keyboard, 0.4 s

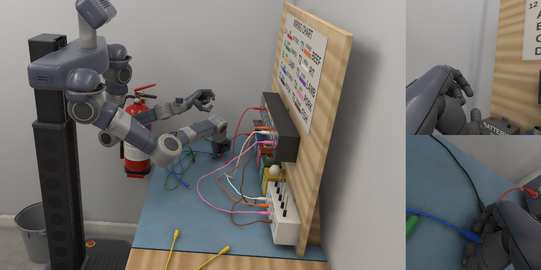R 115 790 1509, 0 100 1, 30 -1 95, 10, tips 18 29 106, 18 64 107, 6 43 74, -10 40 66, -21 39 60. L 88 562 1583, 94 33 8, -19 69 -70, 11, tips 17 -28 107, 18 -66 108, 6 -44 74, -10 -40 66, -22 -40 59. Base. Camera 786, 3 41 91, 100 -7 0

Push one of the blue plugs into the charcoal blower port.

R> x8 thumb -1 6 0 index 1 -7 0 L> x1
